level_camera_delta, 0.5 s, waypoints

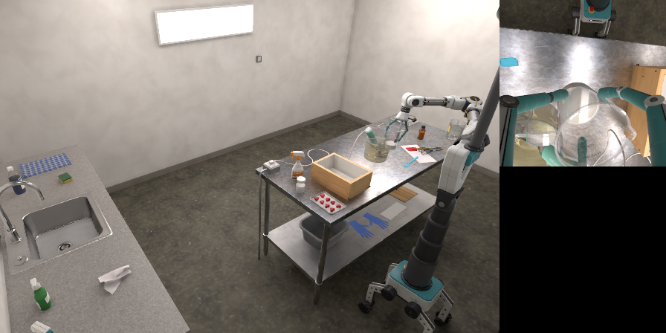R 1017 1065 2076, -16 98 -13, -97 -18 -16, 76, tips 0 -32 200, 31 16 200, -58 32 200. Base. Camera 2236, 0 53 85, 100 0 0

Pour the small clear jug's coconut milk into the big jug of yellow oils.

R490390560517432488485t500514497i483490496m519489500 B500500500
